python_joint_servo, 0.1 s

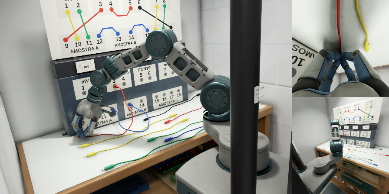R joints 24 -61 37 84 -10 32 -56, 632 314 31, 27 38 -88, -23 92 33, 3, tips 0 -13 157, 12 0 157, 0 9 155, -9 0 155. Torso joints 581. Base. Camera -341 549 441, 83 -49 -28, -53 -84 -10
arm.servo_j([0.417, -1.064, 0.648, 1.470, -0.172, 0.551, -0.982])
arm.gripper.move(0.003)
arm.move_thumb(0.000, -0.013, 0.157)
arm.move_index(0.012, 0.000, 0.157)
arm.move_middle(0.000, 0.009, 0.155)
arm.move_ring(-0.009, 0.000, 0.155)
torso.move(0.581)
base.move(0.000, 0.000, 0.000)

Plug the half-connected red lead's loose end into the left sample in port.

arm.servo_j([0.407, -1.067, 0.601, 1.472, -0.148, 0.592, -0.942])
arm.gripper.move(0.000)
arm.move_thumb(0.000, 0.011, 0.142)
arm.move_index(-0.023, 0.000, 0.131)
arm.move_middle(0.000, -0.021, 0.133)
arm.move_ring(0.021, 0.000, 0.133)
